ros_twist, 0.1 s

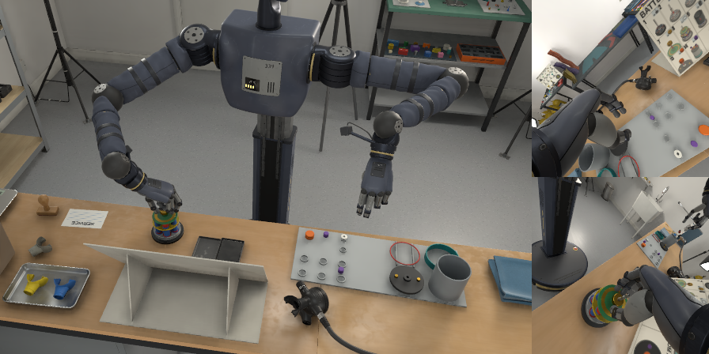R 490 -190 102, 0 0 -100, -43 90 0, 28, tips 15 25 124, 24 68 125, 6 68 125, -10 40 66, -21 40 59. L 440 379 234, 0 0 -100, -100 0 0, 31, tips 15 -24 125, 24 -70 126, 6 -70 125, -10 -40 66, -21 -39 59. Base. Camera 1375 335 1112, -73 -18 -66, -26 96 3

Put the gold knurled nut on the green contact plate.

right_twist: {linear: {x: 0.000, y: 0.000, z: 0.000}, angular: {x: 0.00, y: 0.00, z: 0.00}}
right_gripper: {position: 0.019}
right_thumb: {thumb_x: 0.000, thumb_y: 0.000, thumb_z: 0.000}
right_index: {index_x: 0.000, index_y: 0.000, index_z: 0.000}
right_middle: {middle_x: 0.000, middle_y: -0.010, middle_z: -0.005}
right_ring: {ring_x: 0.000, ring_y: 0.000, ring_z: 0.000}
right_little: {little_x: 0.000, little_y: 0.000, little_z: 0.000}
left_twist: {linear: {x: 0.000, y: 0.000, z: 0.000}, angular: {x: 0.00, y: 0.00, z: 0.00}}
left_gripper: {position: 0.030}
left_thumb: {thumb_x: 0.000, thumb_y: 0.000, thumb_z: 0.000}
left_index: {index_x: 0.000, index_y: 0.000, index_z: 0.000}
left_middle: {middle_x: 0.000, middle_y: 0.000, middle_z: 0.000}
left_ring: {ring_x: 0.000, ring_y: 0.000, ring_z: 0.000}
left_little: {little_x: 0.000, little_y: 0.000, little_z: 0.000}
cmd_vel: {linear: {x: 0.000, y: 0.000}, angular: {z: 0.00}}
